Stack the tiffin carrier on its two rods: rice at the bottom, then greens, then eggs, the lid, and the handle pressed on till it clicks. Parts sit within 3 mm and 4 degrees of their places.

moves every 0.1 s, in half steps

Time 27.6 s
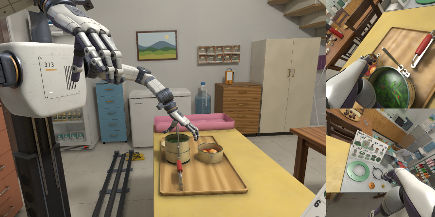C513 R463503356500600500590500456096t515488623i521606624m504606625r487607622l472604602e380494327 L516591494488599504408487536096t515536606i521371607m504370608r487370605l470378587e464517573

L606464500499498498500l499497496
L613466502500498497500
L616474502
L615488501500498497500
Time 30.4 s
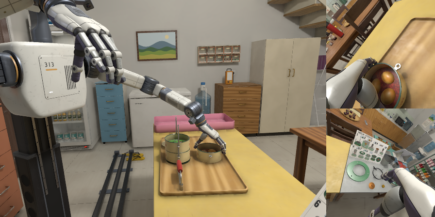C513 R464503356500600500590500456096t515488623i521606624m504606625r487607622l472604602e380494327 L551609494490599504406490534096t515523618i521377613m504384619r488389620l472397603e475531553

Lt500492503i500504502m500502501r500497498l500494496
Lt501474507i499512506m500508502l500492495
Lt502456507i499521508m500513503
Lt502452504i499521506m500516502r500505501
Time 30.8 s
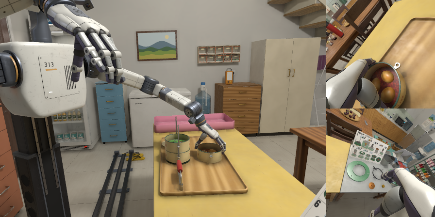C513 R463503356500600500590500456096t515488623i521606624m504606625r487607622l472604602e380494327 L551609494490599504406489534096t515516620i521383616m504383620r487386617l472390598e475531553

Li499522507m500519504r500511503l501500500
Lt500454503l500501500
Lt499454502m501520504r501509503
L500494500
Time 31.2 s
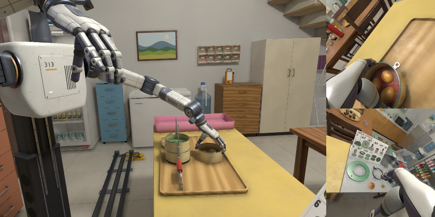C513 R463503356500600500590500456096t515488623i521606624m504606625r487607622l472604602e380494327 L551609494490599503406490534096t516515620i521384616m503384620r487387618l472391599e476531553

L500478500
L500452500
L503420500t498454502r502510503
L497396500
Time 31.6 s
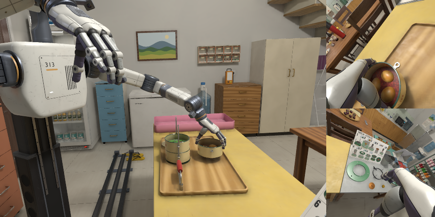C513 R464503356500600500590500456096t515488623i521606624m504606625r487607622l472604602e380494327 L551600494490599504406489534096t516515621i521383616m503383620r487387618l472391598e475528555

L492380499
L483376499500498500500
L470382499500496500500t497455501r502511503
L453390498500494500500e486452536
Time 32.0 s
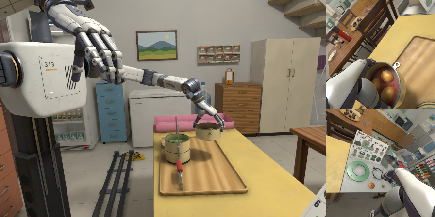C513 R464503356500600500590500456096t515488623i521606624m504606625r487607622l472604602e380494327 L547577494490599503406490532096t516514621i521383616m503383620r487387618l472391598e474520561

L435398498500494500500
L419408499500492500500t496456501m502521503r503512504
L406420499500492500500
L402434498501490502500
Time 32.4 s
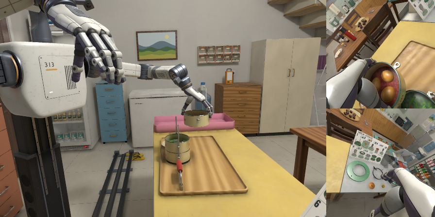C513 R464503356500600500590500456096t515488623i521606624m504606625r487607622l472604602e380494327 L532560493491600503404490527096t516514621i522383616m504383620r487386618l472391598e469512569

L402446498500490503500t495456501r502514504
L411462498500492503500
L422472499498492501500
L438484499500494500500
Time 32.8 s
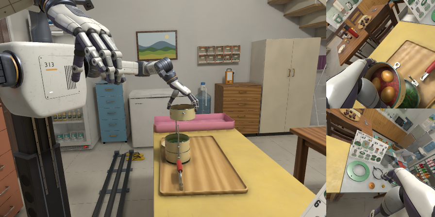C513 R464503356500600500590500456096t515488623i521606624m504606625r487607622l472604602e380494327 L515553493490599502403490521096t515514621i522383616m504383620r487386618l472391598e464508575

L455490500
L473494500501498502500
Lt495457501r503515504
hold
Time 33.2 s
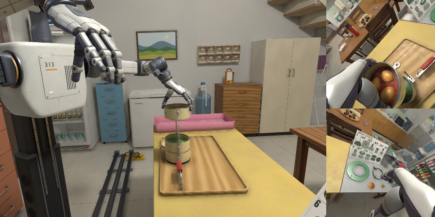C513 R464503356500600500590500456096t515488623i521606624m504606625r487607622l472604602e380494327 L511553493490599502403489520096t515514621i522383616m504383620r487386618l472391598e463507576

hold
hold
L499516498500502500500
L496534498500504500500
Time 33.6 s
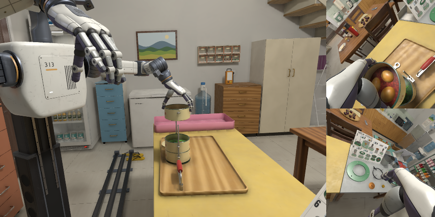C513 R464503356500600500590500456096t515488623i521606624m504606625r487607622l472604602e380494327 L511555493489599502403489521096t515514621i522383616m504383620r487386618l472391598e463507576

L496552498
L497552500500502500500t496458501i497521506m502522503r503516504
L500546500
L500536500
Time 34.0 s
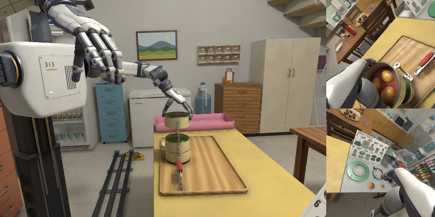C513 R464503356500600500590500456096t515488623i521606624m504606625r487607622l472604602e380494327 L510565493489599503403489522096t515514621i522383616m504383620r487386618l472391598e463509576

L499528498
L499524498
L500530500
L500538500t496459501r503517505
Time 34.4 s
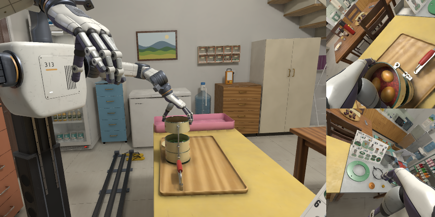C513 R464503356500600500590500456096t515488623i521606624m504606625r487607622l472604602e380494327 L510571493489599503403489522096t515515621i522383616m505383620r487386618l472391598e463511576

L500544500
L499544498
L500534500
L500526500r503516504
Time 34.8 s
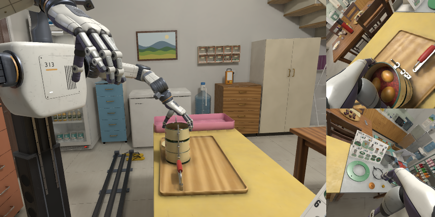C513 R464503356500600500590500456096t515488623i521606624m504606625r487607622l472604602e380494327 L510579493489599502403489522096t515515621i522383616m505383620r487386618l472391598e463513575

L500516500
L499510498
L499504498
Lt496460501i496521506r503517504
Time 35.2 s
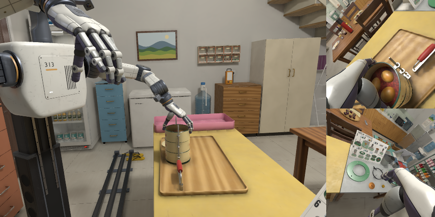C513 R464503356500600500590500456096t515488623i521606624m504606625r487607622l472604602e380494327 L510581493489599503403489522096t515515621i522383616m505383620r487386618l472391598e463514574

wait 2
L500500500t497480503i498510504m501511503r502508503
L500498500t499500500i501500500m500500501r500500501
Lt500502499i500498498m500498498r500498499l500498498
L498496501t501502499i500495496m500495496r500495497l500496497
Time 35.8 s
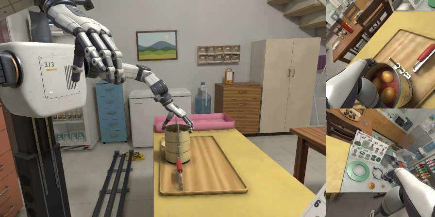C513 R464503356500600500590500456096t515488623i521606624m504606625r487607622l472604602e380494327 L510581493490599503403489522096t514518620i522382615m504382619r487385618l472390598e463514574

L500494500t501506496i499491493m500493493r501493495l500490492
L500490500t505512492i499491494m500495495r500492493l500493495
L500478500t500509494i499497498m500498498l500495496
L500468500t499504497i500503504r500497497
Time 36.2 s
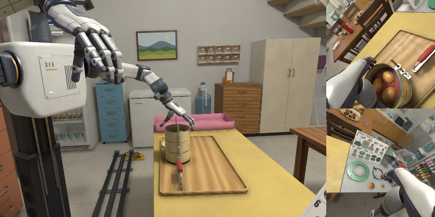C513 R464503356500600500590500456096t515488623i521606624m504606625r487607622l472604602e380494327 L510578493490599502403489522096t517529613i521374610m504376614r487377611l472382591e463514575

L500462500i500505505m500501501
L498464501
L500476500
L500490500r500501501
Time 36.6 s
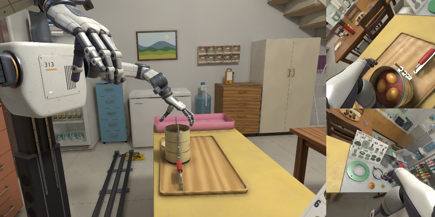C513 R463503356500600500590500456096t515488623i521606624m504606625r487607622l472604602e380494327 L510572493490599503403489522096t515528614i521379614m504377615r488377611l471381591e463512575

hold
hold
L499476520t500494504i500512508m500512508r500512508l500511509
L496454544500498497500t500488507r500513508
L492440576499494496500i500513508m500513508r500513508l500511509
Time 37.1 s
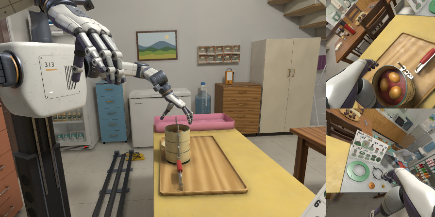C513 R464503356500600500590500456096t515488623i521606624m504606625r487607622l472604602e380494327 L510568496490599503403490522096t515523617i521386620m504385621r488386618l471389598e460508578

L489444597499494493500i500514505m500513504r500512504l501510507
L488456614499492493500t500496502i500513503m500512502r500511502l501509506
L488474617499492493500t500496502i500510502m500511501r500511501l501509505e390420551
L489500618499492493500t500491503i500512500m499513500r500513500l500508504
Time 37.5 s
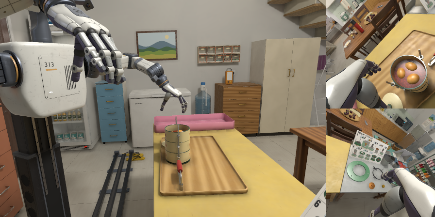C513 R463503356500600500590500456096t515488623i521606624m504606625r487607622l472604602e380494327 L508559516495600502402494517096t515515622i521402625m505400625r488400621l472401605e442493589

L491526614499492493500t500490503i500513501m499513501r500512500l500511504
L492558600498494494500t500491502i500512500m500512500r500512500l500511503
L493584580499494496500t500490501i500512500m500512500r500512500l500510502
L496604556499496496500t500487500i500510500m500512500r500511500l500506500
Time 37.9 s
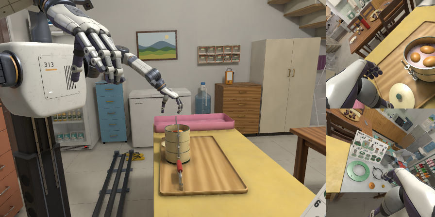C513 R463503356500600500590500456096t515488623i521606624m504606625r487607622l472604602e380494327 L507568536499600500401499513072t515503625i521417626m504415625r488415622l473414609e429484592

L498614537t500489500i500505500m500505500r500505500l500504500
L499618520t500490500i500503500m500504500r500504500l500504500
L499612508t500489500l500504500
L500600503t500496500i500503500
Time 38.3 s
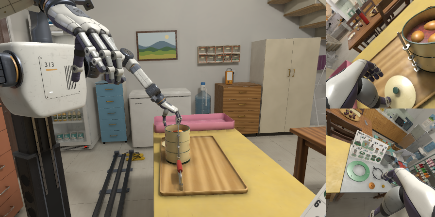C513 R464503356500600500590500456096t515488623i521606624m504606625r487607622l472604602e380494327 L506590541500600500401500512051t515489625i521423626m504423625r488422622l472420609e436491591

L500582500t501481498i500511498m500507499
L500560500t500497500i500502500m500501500
L500544500t501480496i500508498m500505499
L500524500t500505501i500494501m500497501
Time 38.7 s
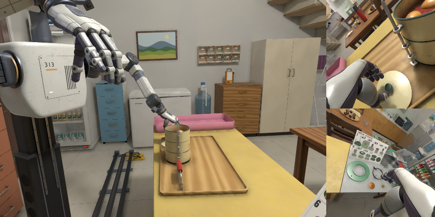C513 R464503356500600500590500456096t515488623i521606624m504606625r487607622l472604602e380494327 L506604541500600500401500512035t515478624i521429625m504426625r488423622l473421609e443497588

hold
Li500493501
Lt500504500
hold
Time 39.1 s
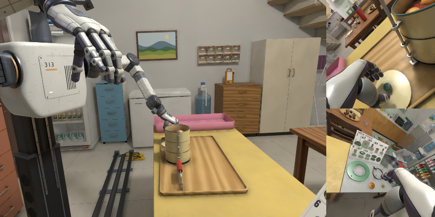C513 R464503356500600500590500456096t515488623i521606624m504606625r487607622l472604602e380494327 L506605541500600500401500512043t515483625i521424625m504424626r488423622l473421609e444498588

L500508500t500493500i500505500m500506500r500505500l500505500
L499524498500498500500t500494500
L496536498i500505500m500506500r500505500l500505500
L499536498t500495500i500505500m500506500r500505500l500505500
